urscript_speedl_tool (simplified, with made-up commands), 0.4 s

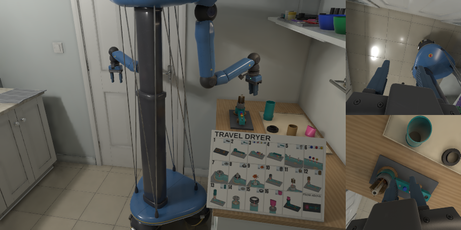R 517 533 1499, 15 98 9, 44 1 -90, 26. L -436 558 1846, 0 100 0, 99 0 -17, 56. Base. Camera 1547, 0 42 91, 100 0 0

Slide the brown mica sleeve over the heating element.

right: speedl(in_tool([0.057, 0.272, 0.067, -0.13, -0.01, 0.69]), a=5)
right: rq_move(71)
left: speedl(in_tool([0.000, 0.000, 0.000, 0.00, 0.00, 0.00]), a=5)
left: rq_move(102)
set_base([0.000, 0.000, 0.000])
